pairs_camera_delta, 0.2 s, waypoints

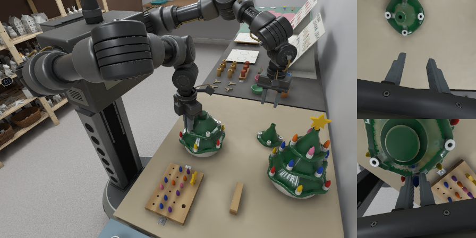R 38 26 759, 8 77 63, 53 51 -68, 11. L 370 -67 827, 9 77 63, -80 -32 50, 38. Base. Camera 1460, -8 -77 -63

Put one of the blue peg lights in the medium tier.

R: position x=+0 y=+0 z=+0 rotation rx=+0.0 ry=+0.2 rz=+0.2 grip=-3 | L: position x=+0 y=+0 z=+0 rotation rx=+0.0 ry=-0.1 rz=+0.0 | base forward=+0 left=+0 turn_left=+0.0
